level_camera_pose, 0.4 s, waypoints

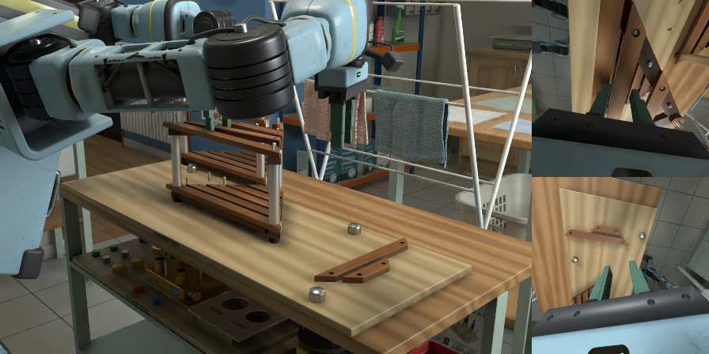R 124 241 1012, 0 100 0, -43 0 -90, 31. L -106 290 1365, 1 100 -1, 75 0 67, 35. Base. Camera 510, 0 29 96, 100 0 0
R531560503500600500457500410031 L473572591501600499575500567035 B500500500

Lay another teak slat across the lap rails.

R531560503499600500457500410031 L474572592501600499574500567035
